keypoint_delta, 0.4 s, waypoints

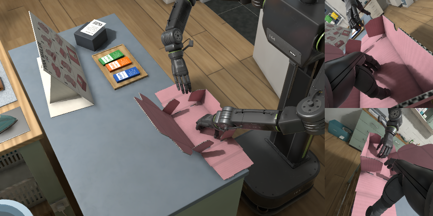R 42 1163 1174, 11 99 -9, 20 -11 -97, 81, tips 12 -31 89, 18 110 90, 4 111 91, -11 111 87, -26 106 69. L 131 1215 950, -1 100 0, 63 1 -78, 54, tips 11 -7 104, 18 -73 105, 4 -73 105, -10 -74 102, -23 -75 91. Base. Camera 2089, -4 75 66, 100 5 0

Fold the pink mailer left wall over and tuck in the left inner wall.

R474492480573499444547450453t500500500i500500500m500500500l500500500 L500510500501499502507501495t502499500m500499502r500500500l500500500 B500500500
